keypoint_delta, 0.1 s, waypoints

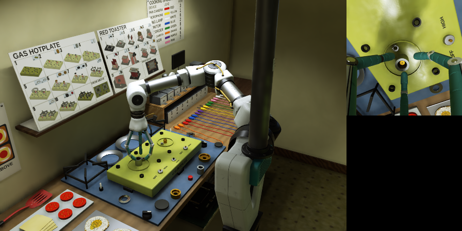R -157 799 1211, 0 100 0, 5 0 -100, 44, tips 0 -29 199, 25 14 199, -24 14 200. Base. Camera 914, 0 44 90, 100 1 0

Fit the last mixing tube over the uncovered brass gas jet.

R586493503500501505499501496t500500500i500500500m500500500 B500500500
